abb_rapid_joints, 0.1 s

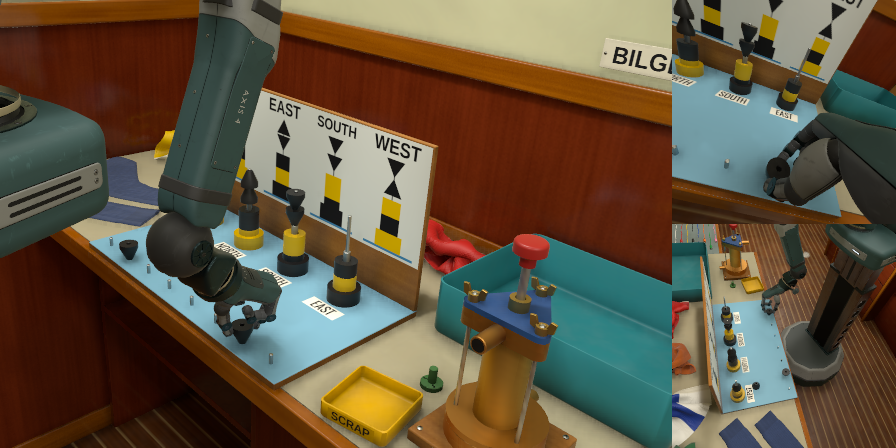R joints 11 76 126 -64 31, 432 -40 862, 20 28 -94, 81 -58 0, 14, tips 15 25 124, 15 66 125, 6 43 73. Torso joints 868. Camera -267 -483 1400, 83 37 -41, 43 -90 6
MoveAbsJ [10.8,76.5,126.5,-64.3,31.4], vmax, fine, tool0;
g_MoveTo 14.4;
Set_thumb [15.3,25.4,124.3];
Set_index [15.5,66.1,125.1];
Set_middle [6.1,43.4,73.0];
Set_torso [867.7];

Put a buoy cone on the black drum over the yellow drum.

MoveAbsJ [10.8,74.2,128.3,-63.8,31.5], vmax, fine, tool0;
g_MoveTo 0.2;
Set_thumb [16.3,36.4,122.3];
Set_index [16.6,56.9,122.7];
Set_middle [6.1,43.4,70.0];
